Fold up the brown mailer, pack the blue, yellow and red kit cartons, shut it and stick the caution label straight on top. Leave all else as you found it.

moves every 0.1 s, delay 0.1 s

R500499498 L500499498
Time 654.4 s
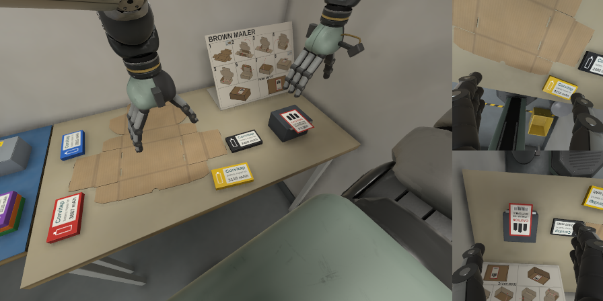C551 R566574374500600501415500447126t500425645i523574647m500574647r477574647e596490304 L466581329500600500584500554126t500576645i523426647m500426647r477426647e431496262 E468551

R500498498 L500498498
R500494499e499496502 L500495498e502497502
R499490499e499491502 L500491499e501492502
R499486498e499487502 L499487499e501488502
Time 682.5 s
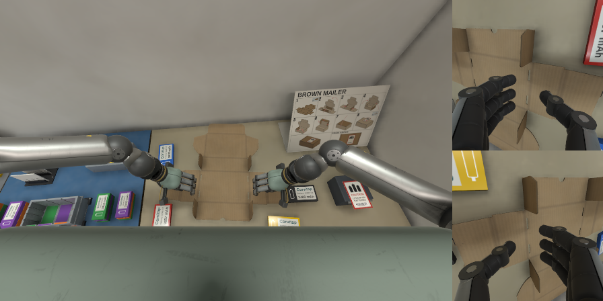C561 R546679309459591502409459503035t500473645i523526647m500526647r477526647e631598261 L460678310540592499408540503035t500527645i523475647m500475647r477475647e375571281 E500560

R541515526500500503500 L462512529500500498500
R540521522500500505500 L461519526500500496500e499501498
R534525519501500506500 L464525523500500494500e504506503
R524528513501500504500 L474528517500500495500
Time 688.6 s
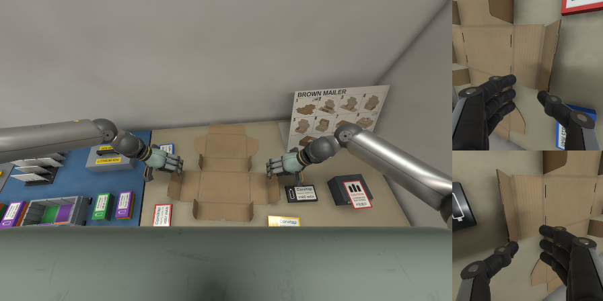C561 R557681323455589501411455504033t500475645i523526647m500526647r477526647e630596265 L448680326548588498412548503034t500526645i523475647m500475647r477475647e375570282 E500560

R456496479500500486500t500500499e475515527 L482509498t500498499
R448497481500500484500t500502499e462515543 L482514499
R446500485499500483500t500502499e450508557 L484517500
R447505492499499483500e437500564 L488519500
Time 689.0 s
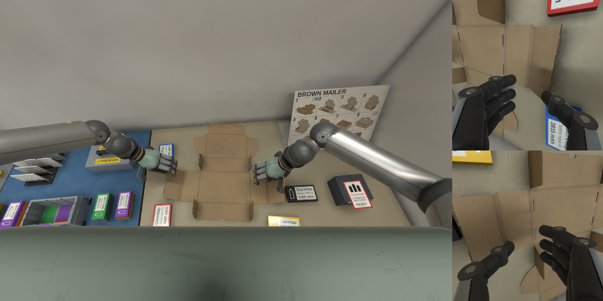C560 R541678315472596501404472504037t500471645i523526647m500526647r477526647e621601275 L442682326549587498413549502037t500529645i523475647m500475647r477475647e374570280 E500560

R451513496500499484500t500501500e429494561 L492520500
R455521497500500485500e427490551 L496522499t500499500
R467528497500501489500e439490535 L502520498
R483534497500500495500e464493518 L511515498
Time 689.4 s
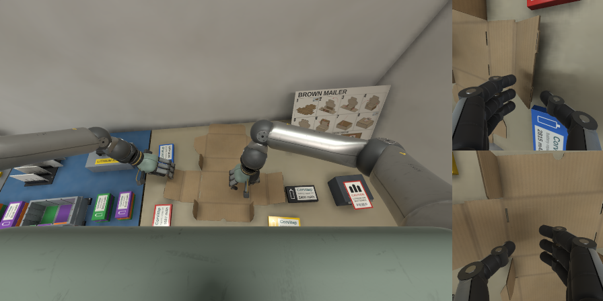C561 R520684313496600500400496503036t500472645i523526647m500526647r477526647e592599299 L438691326549587498413549502036t500528645i523475647m500475647r477475647e376574280 E500560

R497534497499500499500e484499506 L521508498
R503528498e493505499 L529499498
R502521498500500501500 L534491498
R500511499 L536482498
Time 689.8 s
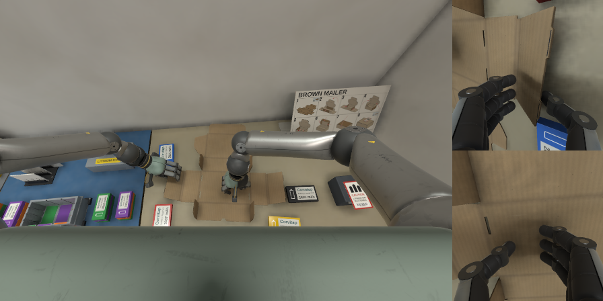C561 R516698313501600500400501504035t500473645i523526647m500526647r477526647e582598304 L446695325549587498413549502035t500527645i523475647m500475647r477475647e380578283 E500560

R500507499 L536477497500500502500
L538477498500500506500e513492519
L542480499500500510500
Rt500502500 L546485498500501513500t500495499
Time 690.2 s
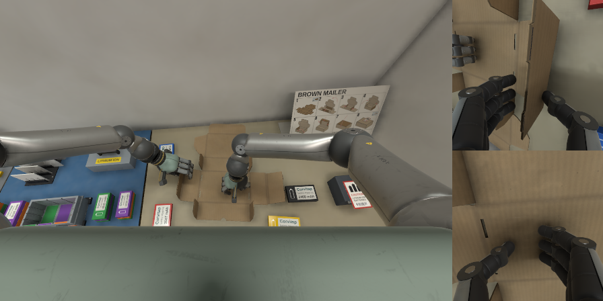C560 R516700314501600500400501504035t500471645i523524646m500524646r477524646e582599305 L462686326542591499409542502039t500532646i523475647m500475647r477475647e386575292 E500560

Rt500503500i500503501m500503501r500503501 L549491498500501512500t500492499
Rm500504501r500504501 L548498497500501507500t500488498i500502500m500502500r500502500
Rt500504500i500504501 L527498498500500504500t500484496i500506498m500507498r500506498
Rm500504501r500504501 L501486499t500480493i500510497m500511497r500510497
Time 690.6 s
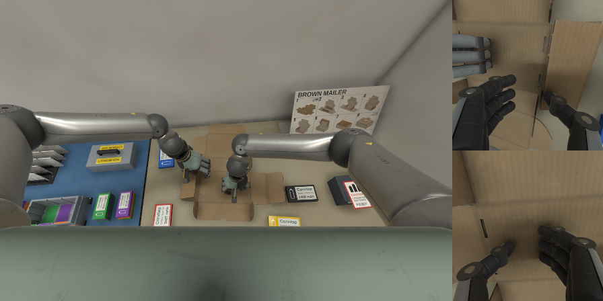C560 R515700314501600500400501504035t500472645i523524646m500524646r477524646e581599305 L478683325527596499404527503039t500531645i523475647m500474647r477475647e398577302 E500560

Ri500503501 L482472500500500498500t500499500i500498500m500499500r500498500
Rt500502501r500503502 L476462501t500505502e474473490
Rm500503502 L478456501m500493502
L483454501500500500500t500505502i500497501r500497501
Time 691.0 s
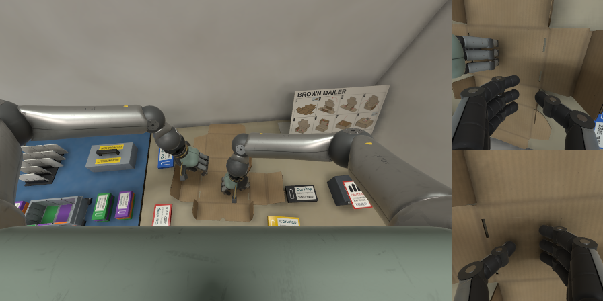C560 R515700314501600500400501504035t500473645i523525646m500525646r477525646e581599305 L474672325528596499404528503027t500522643i523477646m500478646r477477646e393570301 E500560

Ri500503502 L489462501
L496481500
Rt500503500 L500496500
Rr500505501 L500500501
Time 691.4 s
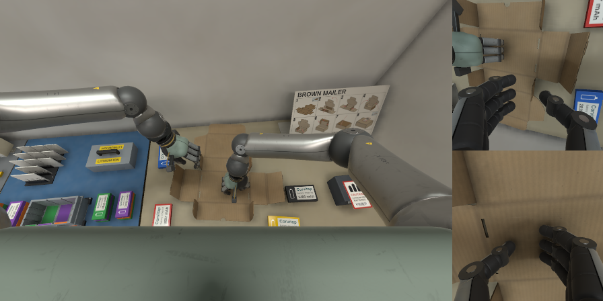C560 R515700314501600500400501504035t500472645i523526647m500525647r477525647e581599305 L468657325528596499404528503035t500527645i523474647m500475647r477474647e386562297 E500560

Ri500503501
Rm500504501
hold
Rr500505501
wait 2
L481513498500501498500
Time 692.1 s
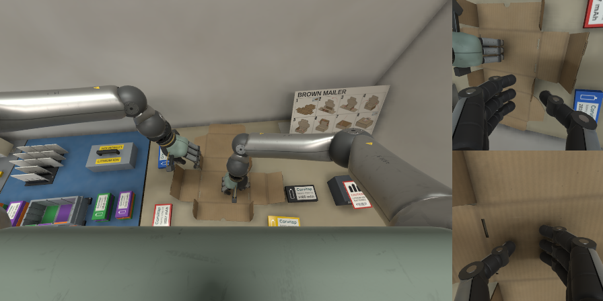C560 R515700314501600500400501504035t500473645i523526647m500525647r477525647e581599305 L468657325528596499404528503035t500527645i523474647m500475647r477474647e386562297 E500560

Rr500505501 L462526495500501496500
L458532492500501495500
L464534492500501496500e483510476
Rt500503499i500502500 L474536494500500497500e491510485
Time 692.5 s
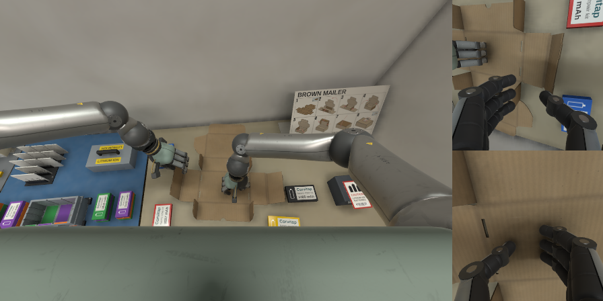C560 R516700314501600500400501504035t500473645i523526647m500525647r477526647e582599305 L453671323534594498406534504035t500527645i523474647m500475647r477474647e377566286 E500560

L483537494500500497500e497511492
L492539496500500496500
L500539498500500496500
Ri500502501m500505501 L510535498500500497500
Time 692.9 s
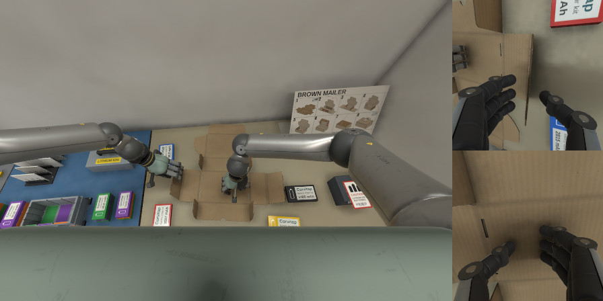C560 R515700314501600500400501504035t500473645i523526646m500525646r477526646e581599305 L448685321539592498408539504035t500527645i523474647m500475647r477474647e377571283 E500560

L519527498
L523507499
L523488499501499502500
L521476499501499503500
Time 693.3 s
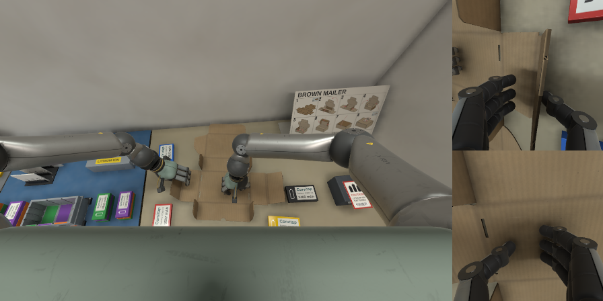C560 R515700314500600500400500503035t500473645i523526646m500525646r477526646e581599304 L457692320539592498408539504036t500528645i523474647m500475647r477474647e382578287 E500560

L521472499500500504500
L524473498500500505500
L528475498500500507500e517491522
L531480498500500507500t500497499e524492527
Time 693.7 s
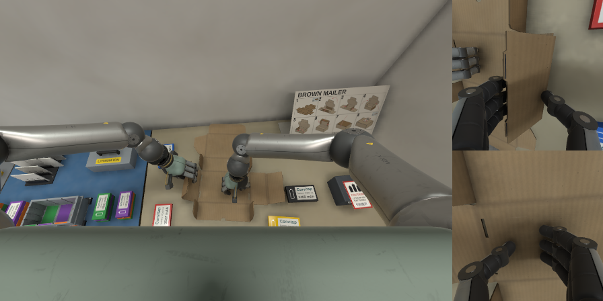C560 R516700314501600500400501503035t500473645i523526646m500525646r477526646e582599304 L465682320534594499406534504037t500529645i523474647m500475647r477474647e384575290 E500560

L534484498500501507500t500496499e529498527
Rt500503500 L536490497500501505500e532503525
L536495498500500503500e531503522
Rm500505502r500504502 L522496498t500496500
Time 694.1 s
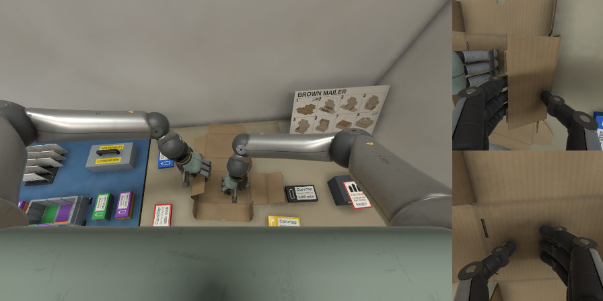C560 R515700314500600500400500503035t500473645i523526646m500526646r477526646e581599304 L481676319524597499403524504036t500528645i523474647m500474647r477474647e399574304 E500560

L503493499r500501500
L483479500500500498500
Ri500501502 L470466501
Ri500501501 L468460502
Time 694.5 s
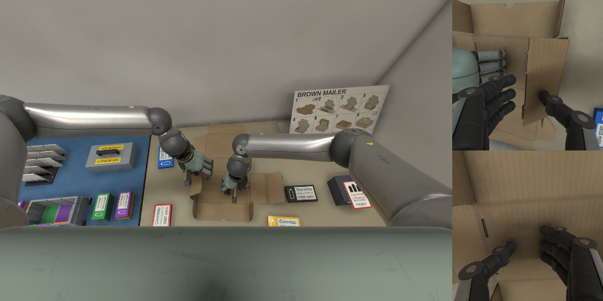C560 R515700314500600500400500503035t500473645i523526647m500525647r477526647e581599304 L475668319525597499403525504033t500525645i523474647m500475647r477475647e392569301 E500560

L473463502t500501500
Rt500502500 L484477501t500502500
L496492500
hold
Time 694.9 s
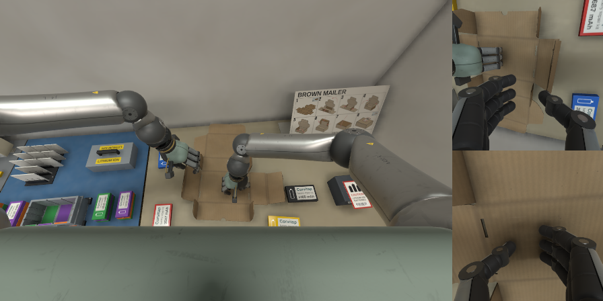C560 R515700314500600500400500503034t500473645i523525647m500525647r477525647e582599305 L468657320526597499403526504034t500526645i523474647m500475647r477475647e386562296 E500560

L501500500
R501504499 L501501499
R503488499500500500500r500505501 L505506496500500502500
R507470501500500502500t500501501r500505501 L510512492500500504500
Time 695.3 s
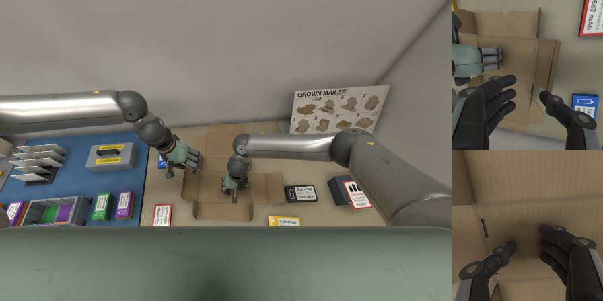C561 R516699313500600500400500503035t500474645i523526647m500527647r477527647e582599304 L469658319525597499403525504035t500527645i523474647m500475647r477475647e386562296 E500560

R518461506500500507500t500499500i500500499m500499499r500499499 L515516490500499505500
R531464510500500511500t500498500i500499499m500496499r500497499 L518519490501499506500e527510519
R540469514500499514500r500496499 L520521491501500506500
R545475517500499516500 L521522493500500506500
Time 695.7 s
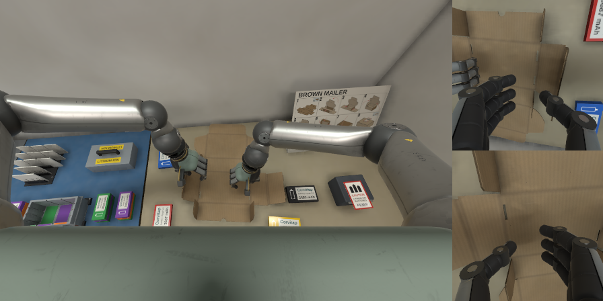C561 R524684316488599500401488503036t500474645i523526647m500527647r477527647e598591302 L475665316517598499402518504035t500527645i523474647m500475647r477475647e395566302 E500560

R549481516501500517500m500499499 L525528494500500508500
R548487512501500516500e554479459 L530533495501500509500
R545495506500500513500e540482464 L528538494501500509500
R542503501500500511500e530488467 L523540495501500507500
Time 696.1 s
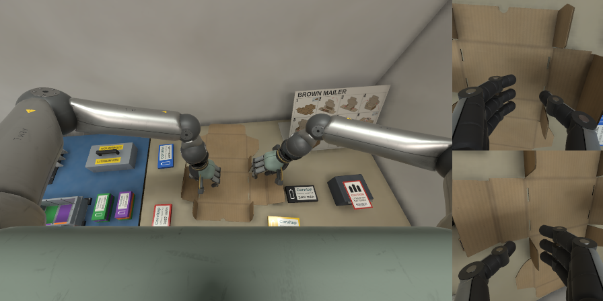C561 R544676323465594501406465503035t500473645i523526647m500526646r477526647e624582286 L485679314505600499400505504035t500527645i523474647m500474647r477475647e412575311 E500560

R538509498500500509500e522492472 L512539497500500504500
R535513497500501508500 L502537499
R531517498500501505500 L498530499
R527522498500500502500 L498521499501500499500
